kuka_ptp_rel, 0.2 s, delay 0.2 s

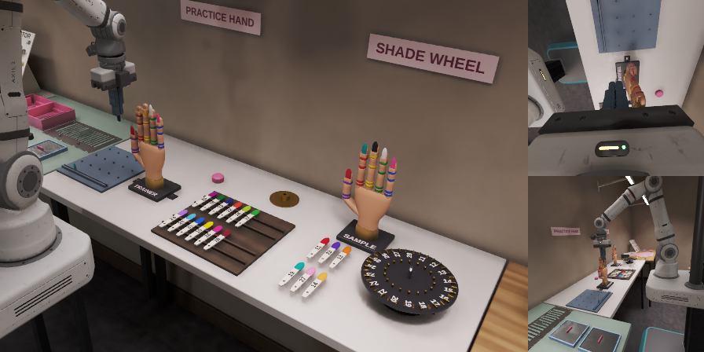R joints -19 8 117 0 54 108, 456 137 1045, 0 1 -100, 100 1 0, 1. Torso joints 490. Base. Camera -358 -896 1558, 72 49 -49, 58 -82 4

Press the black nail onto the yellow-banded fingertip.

PTP_REL {A1 2.87, A2 0.53, A3 -3.44, A4 0.00, A5 2.90, A6 -2.90}
GRIP(0.2)
